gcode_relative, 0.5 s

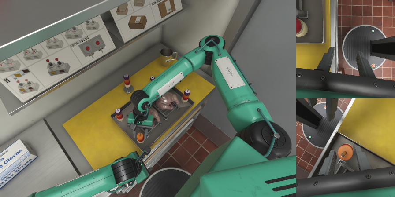R 409 -59 122, -26 32 -91, 77 63 0, 42. L 300 6 91, -7 -43 -90, -98 17 0, 49. Base. Camera 212 73 856, 38 -36 -86, -69 -72 0

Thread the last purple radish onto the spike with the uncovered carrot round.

T1 G91 G1 X9.4 Y-11.1 Z24.6 A0.2 B0.5 C-0.7 S41.8
